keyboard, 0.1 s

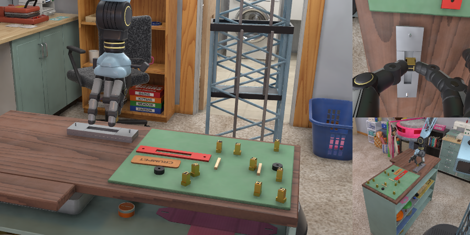R -171 473 1313, -1 100 -6, -25 -6 -97, 8, tips 0 -17 175, 30 96 176, 0 14 177, -30 94 176. Camera 1359, 1 35 94, 100 -3 0

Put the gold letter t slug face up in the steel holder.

> f2 w1 x8
